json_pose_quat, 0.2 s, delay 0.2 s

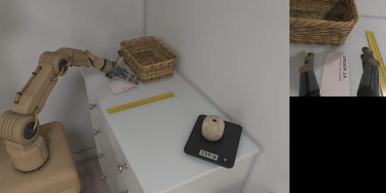R 530 289 57, 82 0 -58, 7 -99 10, 106, tips 0 -64 122, 10 62 123, -10 62 123. Camera 168 -638 691, 34 72 -61, 90 -43 0
{"arm": {"position": [0.530, 0.289, 0.057], "rotation": [0.028, 0.887, 0.052, 0.458], "gripper": 0.106, "thumb": [0.000, -0.064, 0.122], "index": [0.010, 0.062, 0.123], "middle": [-0.010, 0.062, 0.123]}}

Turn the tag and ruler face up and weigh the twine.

{"arm": {"position": [0.488, 0.272, 0.126], "rotation": [0.029, 0.887, 0.051, 0.458], "thumb": [0.000, -0.063, 0.122]}}
